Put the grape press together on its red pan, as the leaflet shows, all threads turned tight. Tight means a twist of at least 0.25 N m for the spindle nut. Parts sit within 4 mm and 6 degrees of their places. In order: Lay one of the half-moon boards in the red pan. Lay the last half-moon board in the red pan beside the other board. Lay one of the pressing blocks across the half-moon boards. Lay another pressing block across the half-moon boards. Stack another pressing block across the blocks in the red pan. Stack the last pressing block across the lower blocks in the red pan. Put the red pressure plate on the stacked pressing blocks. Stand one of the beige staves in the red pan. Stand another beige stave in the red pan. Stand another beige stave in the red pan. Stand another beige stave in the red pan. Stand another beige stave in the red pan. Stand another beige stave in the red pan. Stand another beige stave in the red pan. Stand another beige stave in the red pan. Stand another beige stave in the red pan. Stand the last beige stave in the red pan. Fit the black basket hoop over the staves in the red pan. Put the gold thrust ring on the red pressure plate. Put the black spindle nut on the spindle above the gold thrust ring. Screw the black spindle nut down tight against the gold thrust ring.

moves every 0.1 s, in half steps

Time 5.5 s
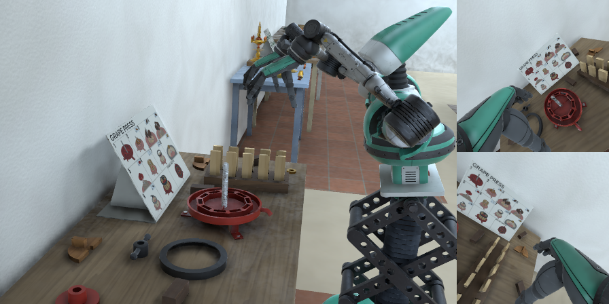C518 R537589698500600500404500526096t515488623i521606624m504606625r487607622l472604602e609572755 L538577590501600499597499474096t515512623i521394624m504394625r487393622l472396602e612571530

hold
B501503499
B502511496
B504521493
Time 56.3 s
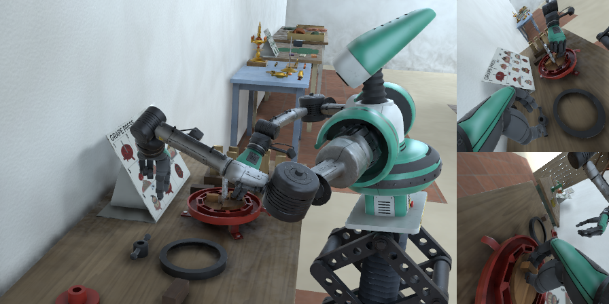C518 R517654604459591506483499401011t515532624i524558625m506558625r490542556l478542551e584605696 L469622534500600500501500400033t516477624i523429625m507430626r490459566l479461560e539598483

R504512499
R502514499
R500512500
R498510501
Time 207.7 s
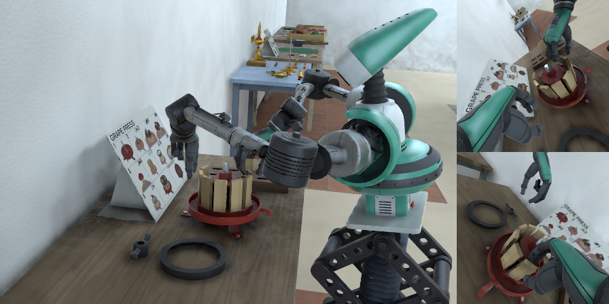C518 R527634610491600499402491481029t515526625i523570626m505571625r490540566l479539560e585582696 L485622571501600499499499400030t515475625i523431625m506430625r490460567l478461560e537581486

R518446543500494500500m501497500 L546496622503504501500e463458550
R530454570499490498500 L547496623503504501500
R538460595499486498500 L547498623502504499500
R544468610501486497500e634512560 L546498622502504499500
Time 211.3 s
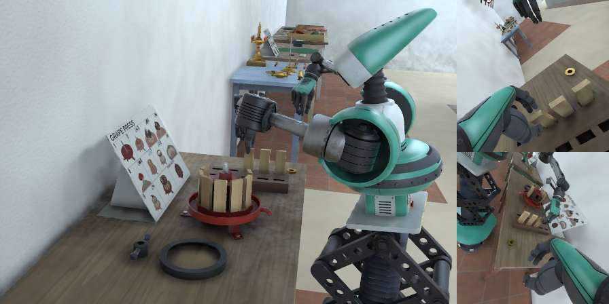C518 R588623755501600500436501423028t515526625i523569625m506568625r490540566l479539560e648590711 L529644687501600499487499401030t515475625i523431625m506430625r490460567l478461560e526584581

L500512500e499510496
Le500504500
hold
hold
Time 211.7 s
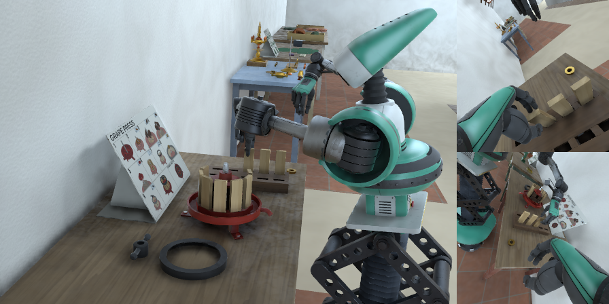C518 R588623755501600500436501423028t515526625i523569625m506568625r490540566l479539560e648590711 L529646687500600499487499401030t515475625i523431625m506430625r490460567l478461560e526585581

Lt501492500i498503500m498503501
Lt500493500i499503500
Lt500493500i499503500m498504500
Lt501492499i500503500m499505499
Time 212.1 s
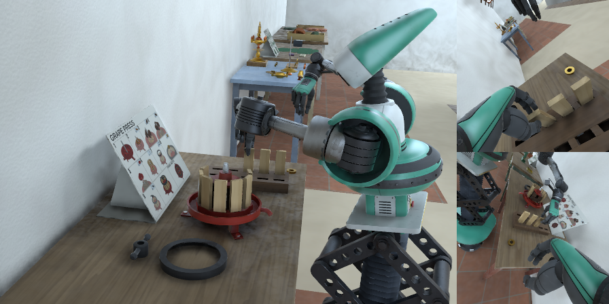C518 R588623755501600500436501423028t515526625i523569625m506568625r490540566l479539560e648590711 L529646687500600499487499401019t515468625i522434625m504434626r490460567l478461560e526585581

Lt501492499i500503500m500505499
Lt501491499i500503500m500505499
Lt501493499i500503500m500505499
Lt501491498i500503500m500505499
Lt501489497
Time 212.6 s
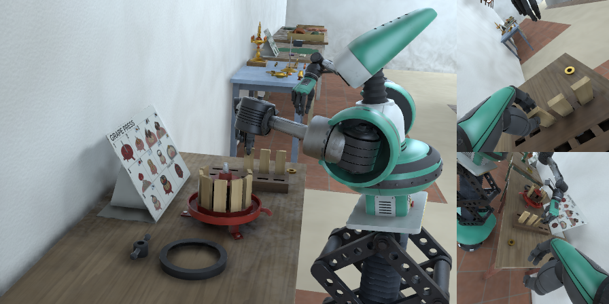C518 R588623755501600500436501423028t515526625i523569625m506568625r490540566l479539560e648590711 L529646687500600499487499401008t516461624i522437626m503438626r490460567l478461560e526585581

Lt500487496i499503500
Lt500487496
Lt499487496i499503500
L502494499t499488496
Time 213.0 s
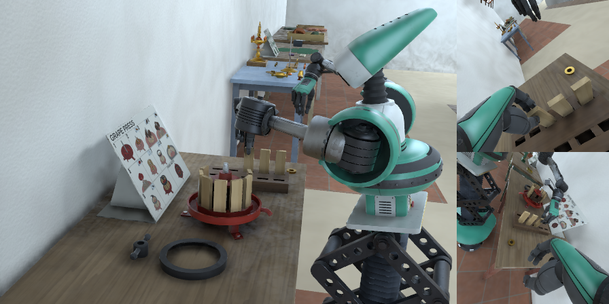C518 R588623755501600500436501423028t515526625i523569625m506568625r490540566l479539560e648590711 L529646687500600499487499401008t516458624i521435627m503437626r490460567l478461560e526585581

L502470499e498498494
L499444498500498500500e495500493
L496436489500496500500e490496484
L489444476500494500500
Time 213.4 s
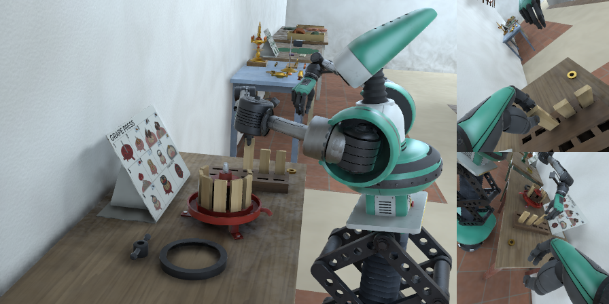C518 R588623755501600500436501423028t515526625i523569625m506568625r490540566l479539560e648590711 L529635686500600499488499401007t516458624i521435627m503437626r490460567l478461560e524585579

L478454451500488500500
L465462426500482500500
L453474400500476500500e463466397
L447484383499472498500e468466382
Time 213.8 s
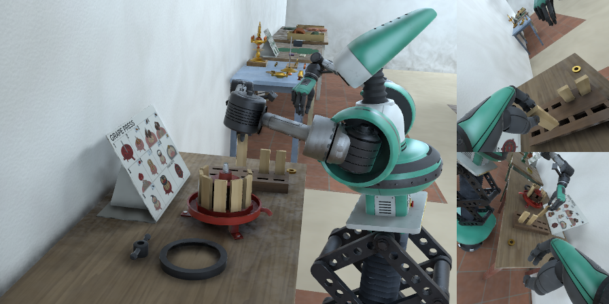C518 R588623755501600500436501423028t515526625i523569625m506568625r490540566l479539560e648590711 L520629669500600500503500400007t516458624i521435627m503437626r490460567l478461560e518579564

L444492375499472498500e477472377
L445498377497472499500
L445502377497470499500
L446504379497470499500
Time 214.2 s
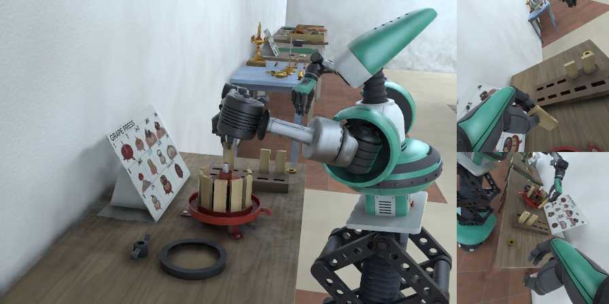C518 R588623755501600500436501423028t515526625i523569625m506568625r490540566l479539560e648590711 L509628643500600500525500403007t516458624i521435627m503437626r490460567l478461560e514575538

L452506390497474499500e510502399
L456508403498478501500e516502414
L466512423498482501500e515504435
L476514445499486498500
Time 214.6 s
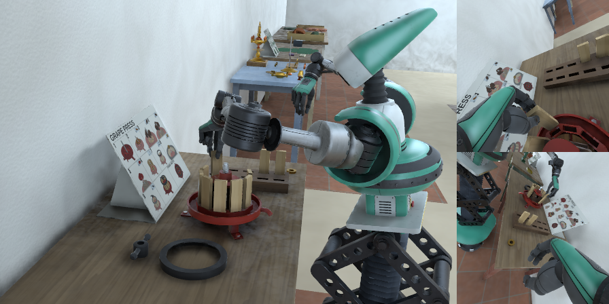C518 R588623754501600500436501423028t515526625i523569625m506568625r490540566l479539560e648590711 L500630625500600500539500408007t516458624i521435627m503437626r490460567l478461560e517576519

L487510471
L494504489
L499500498498500501500
hold
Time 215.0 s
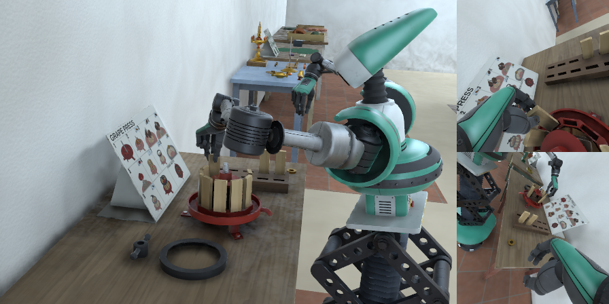C518 R588623755501600500436501423028t515526625i523569625m506568625r490540566l479539560e648590711 L499631622501600500541499409007t516458624i521435627m503437626r490460567l478461560e518577515

hold
hold
L501502496505502502500
L503506490510504503500
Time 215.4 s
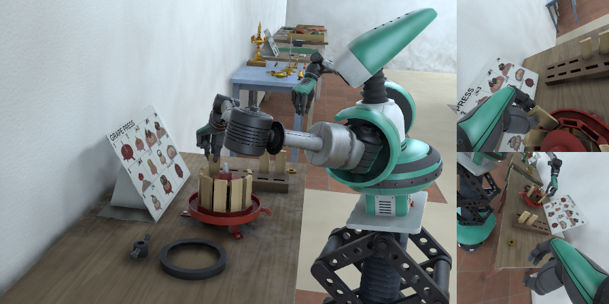C518 R588623755501600500436501423028t515526625i523569625m506568625r490540566l479539560e648590711 L499631622500600502540502408007t516458624i521435627m503437626r490460567l478461560e518577515

L504506488512506504500
L504506488512506504500
L504506488512506504500
L504506492509504501500
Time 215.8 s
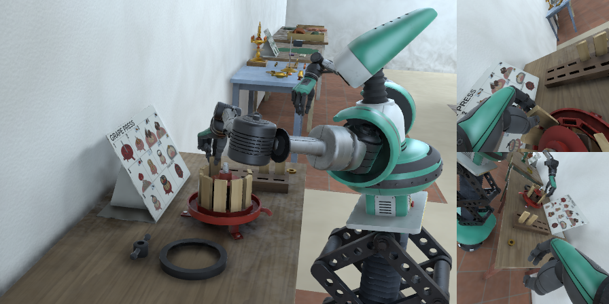C518 R588623755501600500436501423028t515526625i523569625m506568625r490540566l479539560e648590711 L500633620498600510537510407007t516458624i521435627m503437626r490460567l478461560e520580508

L501506497
L500508500
L500510500
L500512500
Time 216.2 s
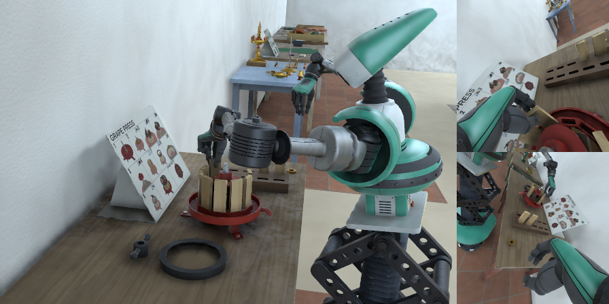C518 R588623755501600500436501423028t515526625i523569625m506568625r490540566l479539560e648590711 L500635620498599511536511407007t516458624i521435627m503437626r490460567l478461560e520582507

L502512499
L502510499
L500510500
L499512498
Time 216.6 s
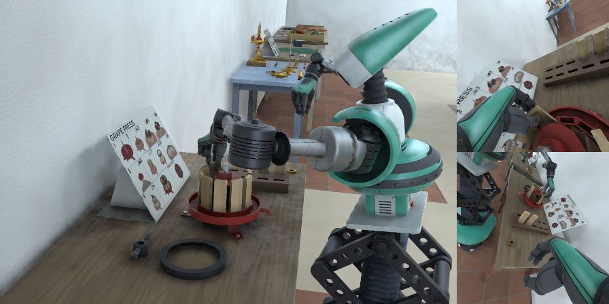C518 R588623755501600500436501423028t515526625i523569625m506568625r490540566l479539560e648590711 L500637620498599511536511407007t516458624i521435627m503437626r490460567l478461560e520583508

L499512498
L500506500
L500502500
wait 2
Lt499499499i500503499m500504498
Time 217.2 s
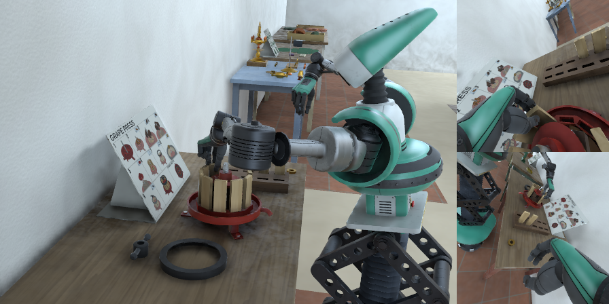C518 R588623755501600500436501423028t515526625i523569625m506568625r490540566l479539560e648590711 L500638619498599511536511407007t516458624i521435627m503437626r490460567l478461560e520583508

Lt499500500i500501500m500501500
Lt500501500i500499500m500499500
Li500498500m500498500
Lt500501500i500497500m500497500
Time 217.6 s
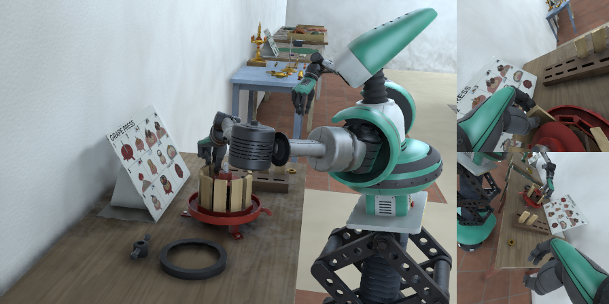C518 R588623755501600500436501423028t515526625i523569625m506568625r490540566l479539560e648590711 L500639619498599511536511407011t515460624i521434627m503435626r490460567l478461560e520583508

Lt500502500i499497500m500497500
Lt500509500i500495500m500494500
L500494500t500514500i501494499m502492499
L501476502t500513500i502498499m502495499
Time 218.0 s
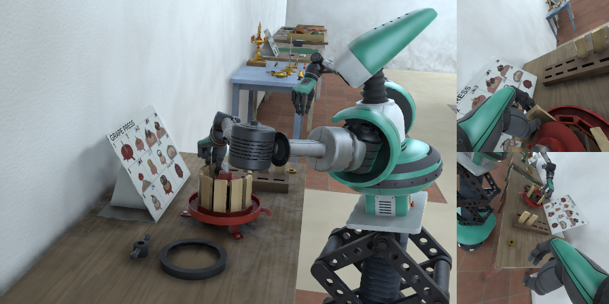C518 R588623755501600500436501423028t515526625i523569625m506568625r490540566l479539560e648590711 L500639619498599511536511407020t515465624i521430627m503431626r490460567l478461560e520583508

L504458505500502500500i502501499m502500499
L512456517498504501500i502503500m501503500e497478514
L522464530498508501500i501502500m501503500e492474526
L530476549497510499500m501502500
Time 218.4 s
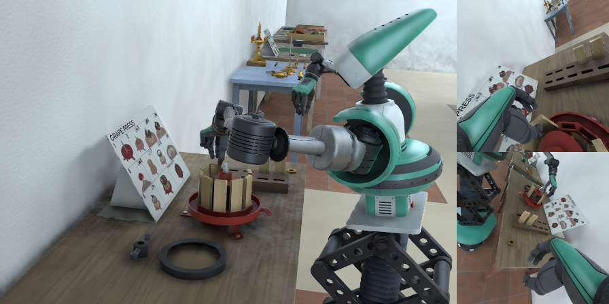C518 R588623754501600500436501423028t515526625i523569625m506568625r490540566l479539560e648590711 L502631622498599511534511407031t515475624i524430626m505429625r490460567l478461560e519579511

L540482564497514499500
L553492581496518499500
L559496593496520499500e481484594
L566502600496520499500e487482607
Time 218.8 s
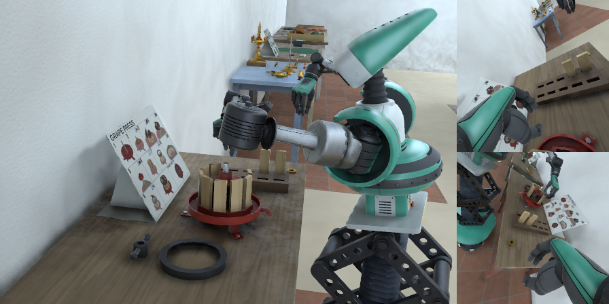C518 R588623755501600500436501423028t515526625i523569625m506568625r490540566l479539560e648590711 L513628639500600507521507403030t515476624i524430626m506430625r490460567l478461560e515576527

L566508601496522501500e493494611
L567512603496522501500e500502613
L566514601496522499500e509506614
L566514600496522499500e517514611
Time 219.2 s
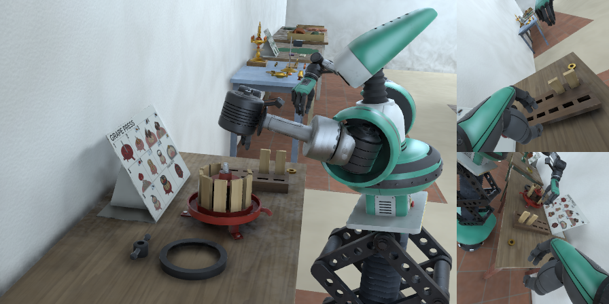C518 R588623755501600500436501423028t515526625i523569625m506568625r490540566l479539560e648590711 L527630661501600503505503400030t515476624i524430626m506431625r490460567l478461560e515575551

L565514598498522501500e525514606
L560518589498518501500
L549516578498516501500
L538518559499512503500
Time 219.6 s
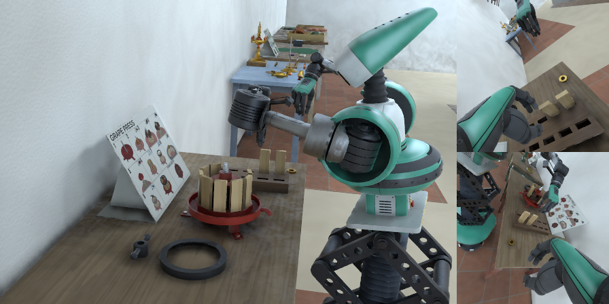C518 R588623755501600500436501423028t515526625i523569625m506568625r490540566l479539560e648590711 L540634679501600500491500400030t515476624i524430626m506431625r490460567l478461560e521579573

L528516541501510502500
L512510521
L503504508
hold
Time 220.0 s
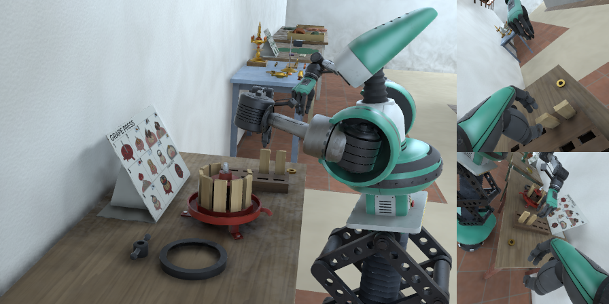C518 R588623755501600500436501423028t515526625i523569625m506568625r490540566l479539560e648590711 L543636685500600500486500401030t515476624i524430626m506431625r490460567l478461560e525582579

hold
L499510498e497516503
L500524500500498500500e496528501
L500534500e496538501
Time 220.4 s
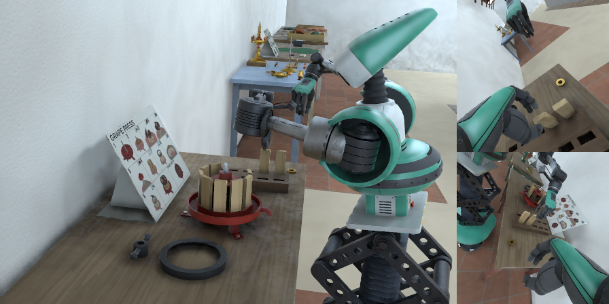C518 R588623755501600500436501423028t515526625i523569625m506568625r490540566l479539560e648590711 L543640685500600500487500401030t515476624i524430626m506431625r490460567l478461560e524585579

L500536500e497540503
L499532498e498536501
L499524498e499528503
L500510500
